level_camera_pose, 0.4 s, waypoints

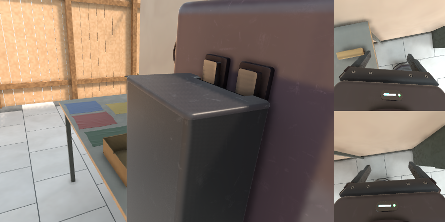R 672 457 360, 38 90 21, 48 0 -88, 110. L 473 459 739, 35 93 14, 29 4 -96, 105. Base. Camera 1461, 2 34 94, 100 -6 0
R668614340538590521548500412110 L618615435535593514529504404105 B500500500

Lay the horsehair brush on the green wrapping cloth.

L615616444528596507503507400101
